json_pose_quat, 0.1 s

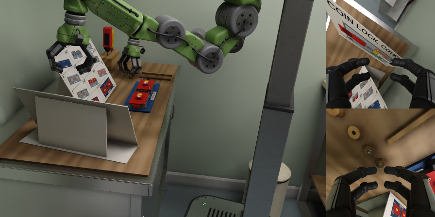R 620 -120 40, 7 19 -98, -93 37 0, 13, tips 18 -14 131, 18 15 130, -18 15 131, -18 -14 130. L 522 559 265, 11 9 -99, 75 65 14, 45, tips 18 31 131, 18 -30 131, -18 -30 131, -18 29 130. Base. Camera -54 1448 621, 26 -87 -41, -95 -32 6
{"right": {"position": [0.620, -0.120, 0.040], "rotation": [0.085, -0.558, 0.823, 0.059], "gripper": 0.013, "thumb": [0.018, -0.014, 0.131], "index": [0.018, 0.015, 0.130], "middle": [-0.018, 0.015, 0.131], "ring": [-0.018, -0.014, 0.130]}, "left": {"position": [0.522, 0.559, 0.265], "rotation": [0.031, 0.413, 0.908, 0.063], "gripper": 0.045, "thumb": [0.018, 0.031, 0.131], "index": [0.018, -0.030, 0.131], "middle": [-0.018, -0.030, 0.131], "ring": [-0.018, 0.029, 0.130]}, "base": [0.000, 0.000, 0.000]}

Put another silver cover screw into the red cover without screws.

{"right": {"position": [0.619, -0.120, 0.030], "rotation": [0.086, -0.558, 0.823, 0.059]}, "left": {"rotation": [0.031, 0.414, 0.908, 0.062], "thumb": [0.018, 0.030, 0.131], "middle": [-0.018, -0.029, 0.130]}}
